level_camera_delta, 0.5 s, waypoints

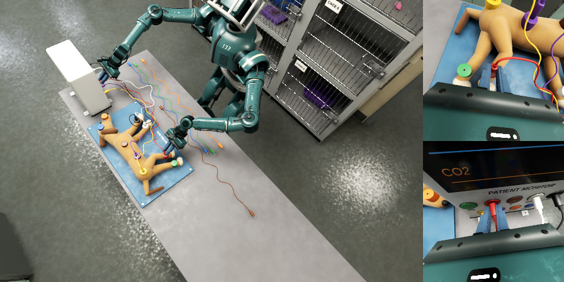R -552 1123 945, -64 69 -33, -62 -22 75, 13. L -157 1180 536, -54 71 -45, -64 0 77, 13. Base. Camera 1266, 6 89 46, 100 -7 0

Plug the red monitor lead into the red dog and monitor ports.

R501499500500500500515 L500498501500500500515
